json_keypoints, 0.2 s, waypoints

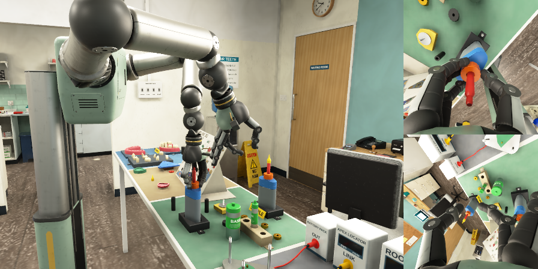R 522 -303 346, 46 18 -87, -89 13 -44, 27, tips 0 -23 145, 23 103 129, 0 22 147, -23 102 129. L 390 -79 166, 0 0 -100, -69 -73 0, 34, tips 0 26 145, 23 -11 146, 0 -26 146, -23 -2 145. Base. Camera 289 -1080 525, 13 98 -17, 99 -13 0
{"right": {"points": [466.9, -324.4, 450.3, 542.9, -306.0, 356.2, 501.2, -299.7, 335.5], "thumb": [0.0, -22.8, 145.3], "index": [23.0, 103.0, 128.7], "middle": [0.0, 21.9, 146.8], "ring": [-23.0, 102.4, 129.0]}, "left": {"points": [390.1, -79.8, 285.8, 371.3, -99.1, 165.7, 408.8, -59.6, 165.9], "thumb": [0.0, 26.3, 144.6], "index": [23.0, -10.9, 146.4], "middle": [0.0, -25.8, 146.0], "ring": [-23.0, -2.4, 144.7]}, "base": [0.0, 0.0, 0.000]}

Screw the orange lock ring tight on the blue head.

{"right": {"points": [467.6, -324.2, 449.6, 543.4, -305.9, 355.5, 502.0, -299.7, 334.9], "thumb": [0.0, -22.7, 145.3], "index": [23.0, 102.4, 129.0], "middle": [0.0, 22.0, 146.7], "ring": [-23.0, 101.6, 129.4]}, "left": {"points": [390.8, -79.4, 287.1, 371.9, -99.4, 167.1, 410.0, -58.8, 167.2], "thumb": [0.0, 26.9, 144.5], "index": [23.0, -11.1, 146.4], "middle": [0.0, -26.0, 146.1], "ring": [-23.0, -3.8, 145.1]}, "base": [-0.5, 0.3, 0.000]}
